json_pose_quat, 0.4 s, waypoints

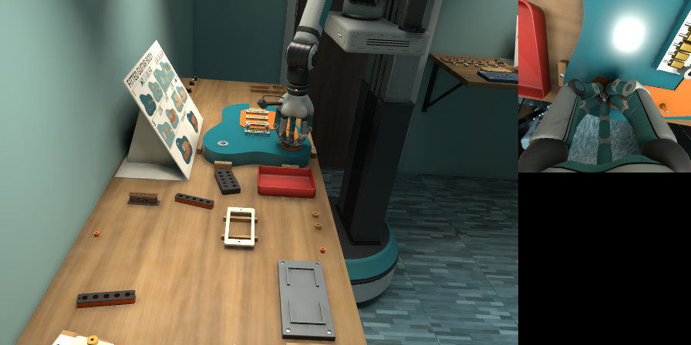R 362 481 59, 0 0 -100, -71 -71 0, 18, tips 0 -17 146, 16 -5 146, 10 14 147, -10 14 147, -17 -6 147. Base. Camera 600 1634 600, -11 -87 -49, -99 9 7
{"arm": {"position": [0.362, 0.481, 0.059], "rotation": [0.000, 0.923, -0.384, 0.001], "gripper": 0.018, "thumb": [0.000, -0.017, 0.146], "index": [0.016, -0.005, 0.146], "middle": [0.010, 0.014, 0.147], "ring": [-0.010, 0.014, 0.147], "little": [-0.017, -0.006, 0.147]}, "base": [0.000, 0.000, 0.000]}

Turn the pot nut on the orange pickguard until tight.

{"arm": {"position": [0.360, 0.480, 0.054], "rotation": [0.001, 0.923, -0.384, 0.001], "gripper": 0.000, "thumb": [0.000, -0.008, 0.144], "index": [0.005, -0.001, 0.142], "middle": [0.002, 0.004, 0.142], "ring": [-0.003, 0.003, 0.142], "little": [-0.004, -0.002, 0.142]}}
